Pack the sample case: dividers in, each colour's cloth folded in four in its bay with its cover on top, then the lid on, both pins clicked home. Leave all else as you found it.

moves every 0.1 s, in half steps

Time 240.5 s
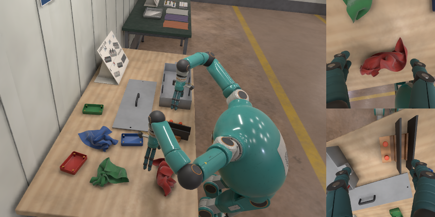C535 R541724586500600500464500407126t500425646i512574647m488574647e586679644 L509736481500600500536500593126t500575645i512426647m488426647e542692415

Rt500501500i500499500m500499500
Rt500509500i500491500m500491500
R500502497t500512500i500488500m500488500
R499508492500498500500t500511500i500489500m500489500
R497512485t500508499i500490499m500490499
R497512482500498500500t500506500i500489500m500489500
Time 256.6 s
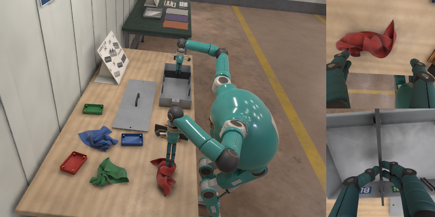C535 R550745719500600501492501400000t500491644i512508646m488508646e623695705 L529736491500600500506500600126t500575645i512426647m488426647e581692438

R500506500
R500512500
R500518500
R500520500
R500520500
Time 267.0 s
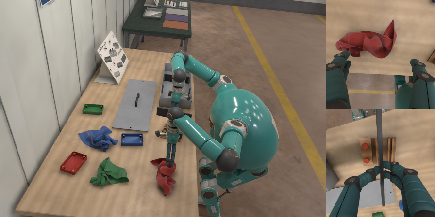C535 R536729568500600500474500403000t500493645i512510646m488509646e543678642 L529737491500600500506500600126t500575645i512426647m488426647e581692438

R510496596501494498500e525504590
R510500596502494501500
R509500597
R509498597501496498500
R510500596501494498500
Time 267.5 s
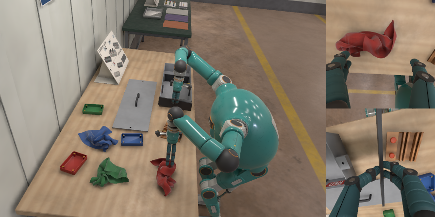C535 R539729595500600500479500402000t500493645i512510646m488509646e552681668 L529736491500600500506500600126t500575645i512426647m488426647e581692438

R510500596e558512581
R510500596501496498500e565510576
R510498596501494498500
R510498596
R509498597500496500500
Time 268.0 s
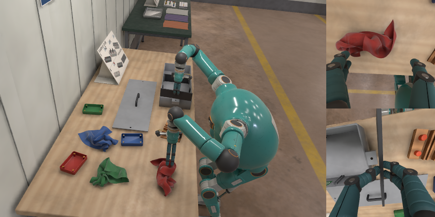C535 R541728622500600500484500401000t500493645i512510646m488509646e570686689 L529736491500600500506500600126t500575645i512426647m488426647e581692438

R510500596500494500500
R510500596
R508498594503496500500
R510498596503496500500
R510498596500496500500
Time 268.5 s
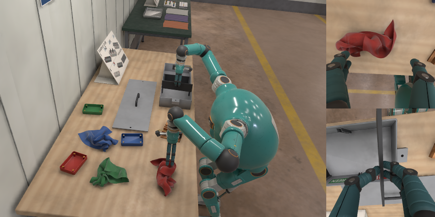C535 R544728648500600500488500401000t500493645i512510646m488509646e592691701 L529736491500600500506500600126t500575645i512426647m488426647e581692438

R510498596500494500500
R508502594
R508516589503496500500
R508528579503496500500t500526484i500477488m500477488
R505532548
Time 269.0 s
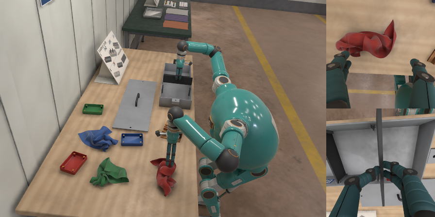C535 R546731673500600500492500400000t500493645i512510646m488509646e611693705 L529736491500600500506500600126t500575645i512426647m488426647e581692438

R501528514
R498518499
hold
R500500500
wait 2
R500502500
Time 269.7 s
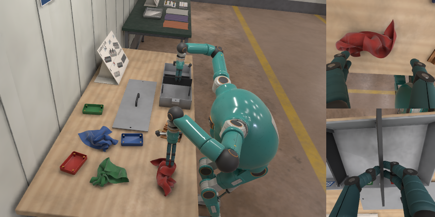C535 R546736675500600501492501400000t500493645i512510646m488509646e613693705 L529736491500600500506500600126t500575645i512426647m488426647e581692438

R498504499
R497508500
R497514500500498500500
R500516500
R500516500
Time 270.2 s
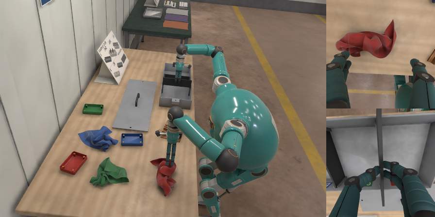C535 R546739675500600501493501400000t500493645i512510646m488509646e613693705 L529736491500600500506500600126t500575645i512426647m488426647e581692438

R500514500e500508503
R500514500
R498514499
R500518500
R502516501
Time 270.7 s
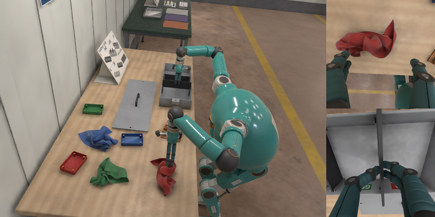C535 R546743675500600501493501400000t500493645i512510646m488509646e614694705 L529736491500600500506500600126t500575645i512426647m488426647e581692438

R500514503
R499510502
R500506500
R500504500t500525485
hold
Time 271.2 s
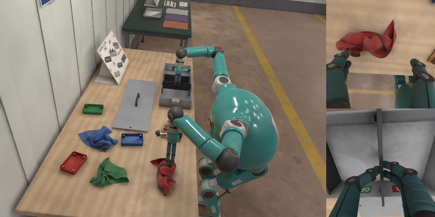C535 R546746675500600501493501400000t500493645i512510646m488509646e614694705 L529736491500600500506500600126t500575645i512426647m488426647e581692438

hold
hold
R500502500
R500504500
R500510503
R500514503
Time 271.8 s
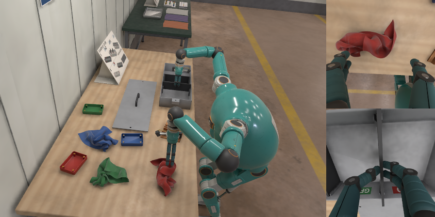C535 R546747676500600501493501400000t500493645i512510646m488509646e614694705 L529736491500600500506500600126t500575645i512426647m488426647e581692438

R500516503
R500516503
R500516503
R500516500
R500516500
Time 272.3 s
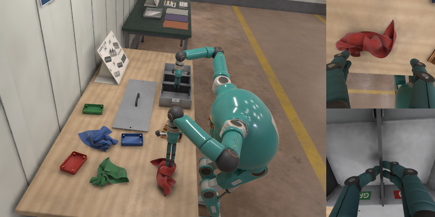C535 R546752676500600501493501400000t500493645i512509646m488509646e615694705 L529736491500600500506500600126t500575645i512426647m488426647e581692438

R500516500
R500518500
R500516500
R500510500
R500506500
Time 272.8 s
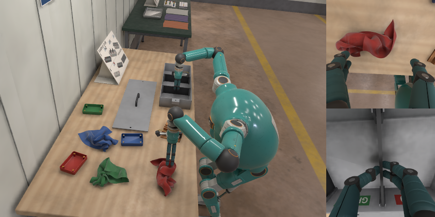C535 R546755676500600501493501400000t500493645i512509646m488509646e615694705 L529736491500600500506500600126t500575645i512426647m488426647e581692438

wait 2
Rt500513494i500488495m500488495
Rt500499500i500499500m500499500
Rt500499500i500501500m500501500
Rt500498500i500503500m500503500
Rt500498500i500504500m500504500
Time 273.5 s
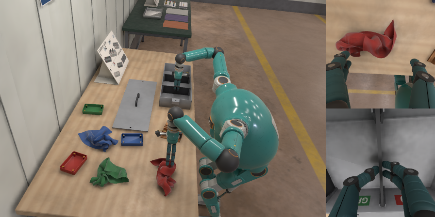C535 R546756676500600501493501400004t500490646i512511646m488511646e615694705 L529736491500600500506500600126t500575645i512426647m488426647e581692438

Rt500491500i500508500m500508500
Rt500484499i500514500m500514500
R500500500i500511500
Rt500492500
Ri500503500m500503500
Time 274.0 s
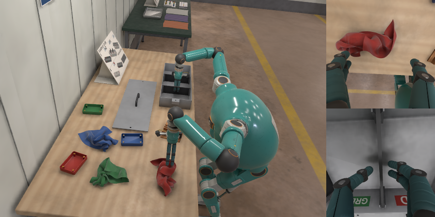C535 R546756676500600501493501400033t500474645i512524646m488525646e615694705 L529736491500600500506500600126t500575645i512426647m488426647e581692438

hold
R500498500
hold
R500496500
hold
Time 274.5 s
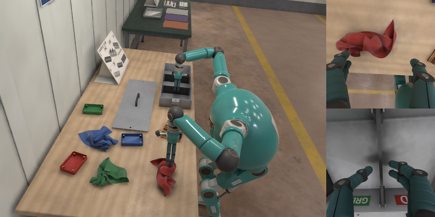C535 R546755676500600501493501400035t500474646i512525646m488525646e615694705 L529736491500600500506500600126t500575645i512426647m488426647e581692438

R501498498
hold
hold
hold
R500488500
R500474500
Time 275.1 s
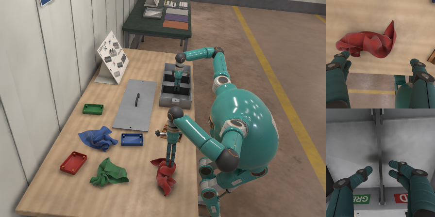C535 R546753676500600501493501400035t500474646i512525646m488525646e615694705 L529736491500600500506500600126t500575645i512426647m488426647e581692438

R500452500
R500432497
R497426487
R495430475
R491442457
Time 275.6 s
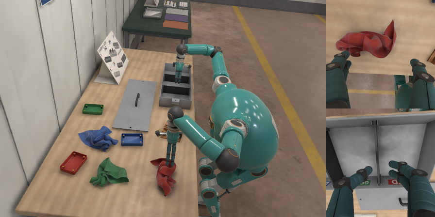C535 R545735672499600501493501400035t500474646i512525646m488525646e612693705 L529736491500600500506500600126t500575645i512426647m488426647e581692438

R485454442
R483464432
R485472433
R489480450
R492488468
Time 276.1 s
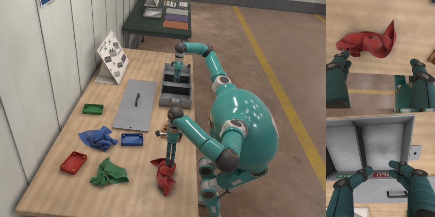C535 R542727656500600501493501400035t500474646i512525646m488525646e596691703 L529736491500600500506500600126t500575645i512426647m488426647e581692438

hold
R500500497
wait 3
R500500500
hold
B500503500
B499507500
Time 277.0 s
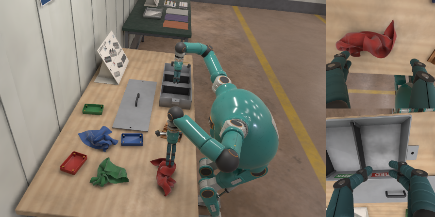C535 R542727655500600500493500400035t500474646i512525646m488525646e594691702 L529736491500600500506500600126t500575645i512426647m488426647e581692437

B498511500
B497515500
B497519500
B497522500
B496525499
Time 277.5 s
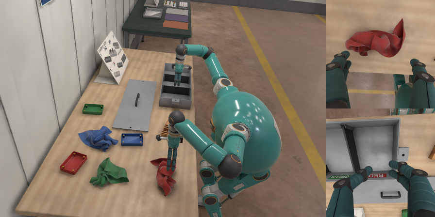C535 R542727646500600500493500400035t500474646i512525646m488525646e595691693 L530736482500600500506500600126t500575645i512426647m488426647e582692428

B495527499
B495530499
B495532499
B495534499
B495536500
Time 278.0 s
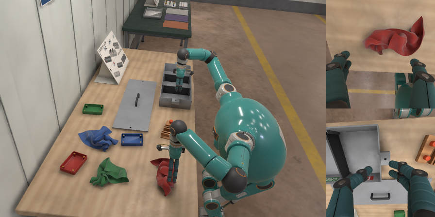C535 R544727629500600500493500400035t500474646i512525646m488525646e598691676 L531736465500600500506500600126t500575645i512426647m488426647e583692412

B494537500
B494537499
B494538499
B494538499
B494537499
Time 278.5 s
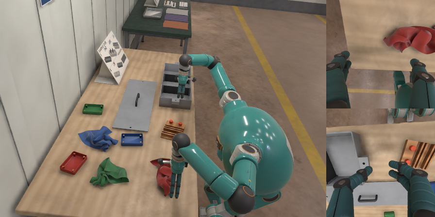C535 R547727608500600501493501400035t500474646i512525646m488525646e600691655 L533736444500600500507500600126t500575645i512426647m488426647e585692391

B494536499
B494536499
B495534499
B495532499
B495529500
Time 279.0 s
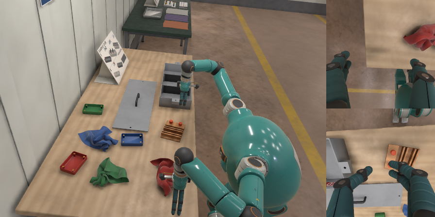C535 R549727589500600501492501400035t500474646i512525646m488525646e602691636 L535736425500600500507500600126t500575645i512426647m488426647e586692372

B496527500
B496524499
B496521499
B497518500
B498515500
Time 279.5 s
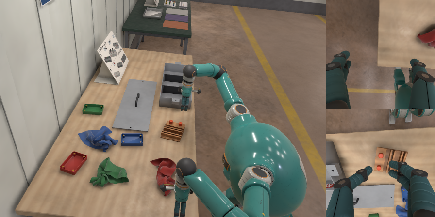C535 R550727576500600501492501400035t500474646i512525646m488525646e604691623 L536736413500600500507500600126t500575645i512426647m488426647e587692359

B499511500
B499507500
hold
hold
hold
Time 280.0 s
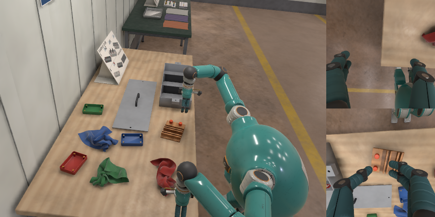C535 R550727573500600501492501400035t500474646i512525646m488525646e604691620 L536736409500600500507500600126t500575645i512426647m488426647e587692355

hold
hold
L497500510t500497500i500503500m500503500
L494500523t500489500i500511500m500511500
L487502544t500488500i500512500m500512500
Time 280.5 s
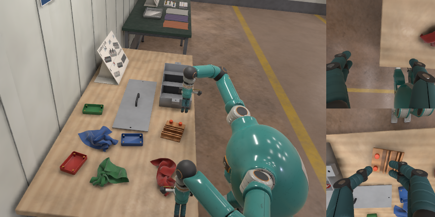C535 R550727573500600501492501400035t500474646i512525646m488525646e604691620 L535736412500600500507500600123t500571646i512431647m488431647e585691356

L482504563t500490500i500511500m500511500
L480504572t500493500i500511500m500511500
L482504570t500494500i500511500m500511500
L482502570t500494500i500511500m500511500
L480502572t500494500i500511500m500511500e445488545
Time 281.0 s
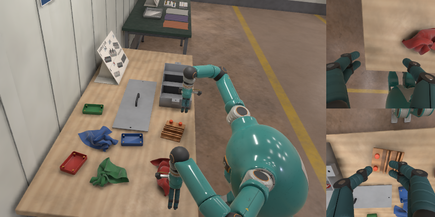C535 R550727573500600501492501400035t500474646i512525646m488525646e604691620 L530737430501600499507500600091t500557646i512449647m488449647e568690366

L480502572t500493500i500511500m500511500
L482504570t500492500i500511500m500511500
L482504570t500491500i500512500m500512500
L480502572t500491500i500505500m500505500
L480502572t500491500i500505500m500505500
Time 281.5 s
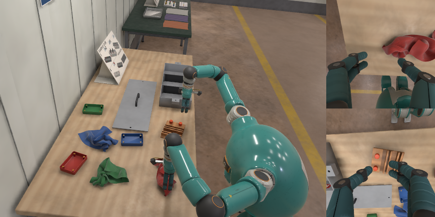C535 R550727573500600501492501400035t500474646i512525646m488525646e604691620 L525738450500600499507501600064t500545646i512464647m488464647e554688381

L480504572t500491500e463492558
L482504570t500499499i500503499m500503499
L482502570t500489498i500510498m500510498
L480502572502500501500t500498500i500501500m500501500
L480502572t500490498i500505499m500505499
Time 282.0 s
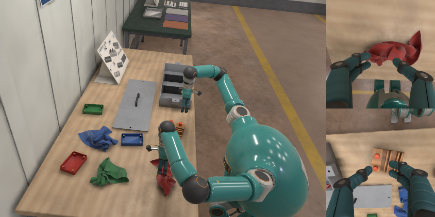C535 R550727573500600501492501400035t500474646i512525646m488525646e604691620 L520739470500600499507501600046t500534645i512471646m488471646e544687399

L482504570t500500501i500496501m500496501
L482504570
L480504572t500503501e484498570
L482504570e487500570
L483512569e490506566
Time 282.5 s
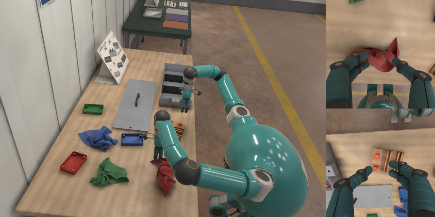C535 R550727573500600501492501400035t500474646i512525646m488525646e604691620 L515740490500600499507501600049t500534646i512468647m488468647e538687418

L484524564e492512561
L486542545
L493556525
L497548510
L499532502
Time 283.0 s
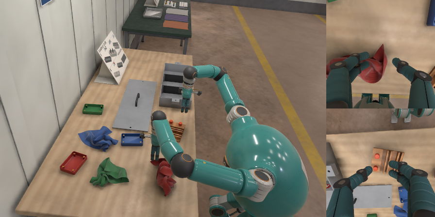C535 R550727573500600501492501400035t500474646i512525646m488525646e604691620 L512751500500600499507501600050t500534646i512468647m488467647e536693429

hold
L501504498
hold
L500500500
hold
L499504502
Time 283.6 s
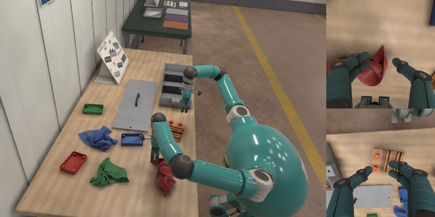C535 R550727573500600501492501400035t500474646i512525646m488525646e604691620 L512753500500600500507500600050t500534646i512467647m488467647e536694428

L499510502
L497518503
L498526506
L498530506501500498500
L497530503
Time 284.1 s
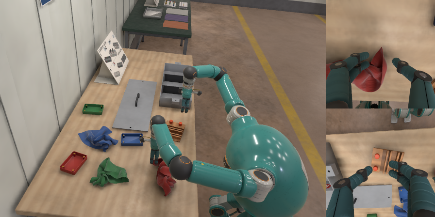C535 R550727573500600501492501400035t500474646i512525646m488525646e604691620 L511758501500600500507500600050t500534646i512467647m488467647e535697430

L499530502
L499530502
L499522502
L500512500
L500506500
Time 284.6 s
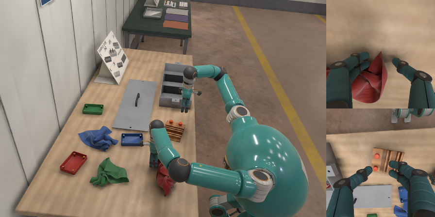C535 R550727573500600501492501400035t500474646i512525646m488525646e604691620 L511765502500600500507500600050t500534646i512467647m488467647e534701430

hold
hold
hold
L500502500
L503504500
L503504500
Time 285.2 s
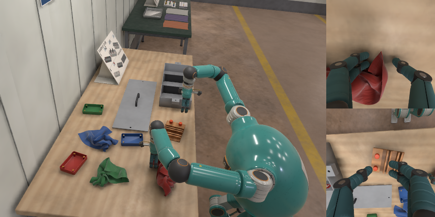C535 R550727573500600501492501400035t500474646i512525646m488525646e604691620 L511766502500600500507500600050t500534646i512468647m488468647e534701430

L500504500
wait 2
Lt500495500i500505500m500505500
hold
Lt500495500i500505500m500505500
Lt500494500i500505500m500505500
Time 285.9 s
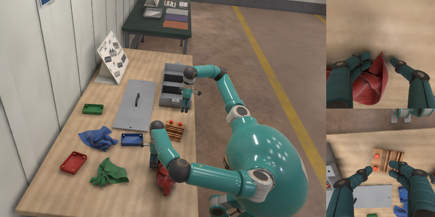C535 R550727573500600501492501400035t500474646i512525646m488525646e604691620 L511766502500600500507500600041t500529646i512471647m488471647e534701430

Lt500494500i500505500m500505500
Lt500494500i500505500m500505500
Lt500494500i500505500m500505500
Lt500494500i500505500m500505500
Lt500494500i500505500m500505500
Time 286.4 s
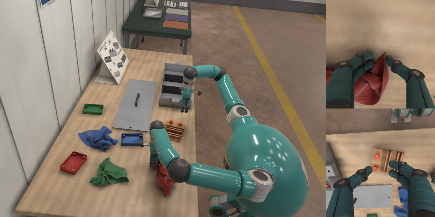C535 R550727573500600501492501400035t500474646i512525646m488525646e604691620 L511766502500600500507500600025t500520646i512477647m488478647e534701430

Lt500494500i500505500m500505500
Lt500494500i500505500m500505500
Lt500494500i500505500m500505500
Lt500494500i500505500m500505500
Lt500494500i500505500m500505500
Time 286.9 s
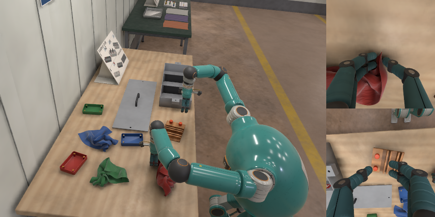C535 R550727573500600501492501400035t500474646i512525646m488525646e604691620 L511766502500600500507500600010t500512646i512484647m488484647e534701430

Lt500494500i500505500m500505500
Lt500494500i500505500m500505500
Lt500494500i500505500m500505500
Lt500494500i500505500m500505500
Li500505500m500506500
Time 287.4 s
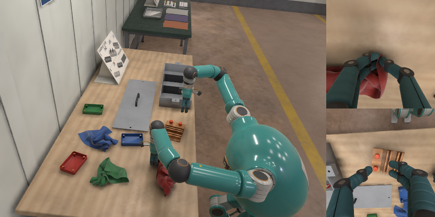C535 R550727573500600501492501400035t500474646i512525646m488525646e604691620 L511765502500600501507499600000t500505646i512490647m488490647e534701430

Li500506499m500506499
Li500507499m500507499
Li500507499m500508499
Li500508499m500508499
Lt500490495i500508496m500508496
Lt500479488i500516492m500517491
Lt500469480i500523487m500524486
Lt500468478i500525486m500526485
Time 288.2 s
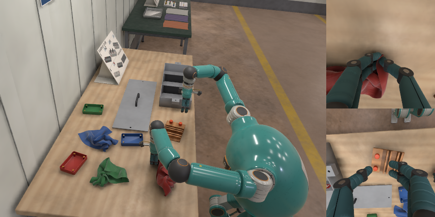C535 R550727573500600501492501400035t500474646i512525646m488525646e604691620 L511766502500600500507500600000t500504646i512495647m488493647e534701430

Lm500526486
Lt500470480
hold
hold
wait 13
L501500498499500502500
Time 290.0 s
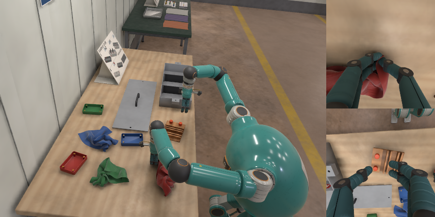C535 R550727573500600501492501400035t500474646i512525646m488525646e604691620 L511766502500600500507500600000t500503646i512495647m488493647e534701430

L501494498500500503500
L503480497501500506500
L504468495501500508500
L507456495501500508500
L509448492501500511500
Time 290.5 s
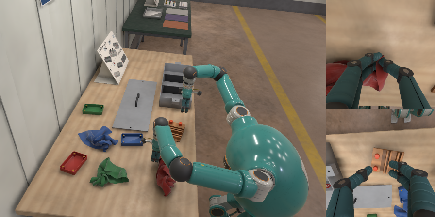C535 R550727573500600501492501400035t500474646i512525646m488525646e604691620 L512758501493600501507500600000t500503646i512495647m488493647e535697427

L509442489501502514500e513454477
L509438486500502516500
L511436483502502517500
L512438479503504518500
L510438475502506520500
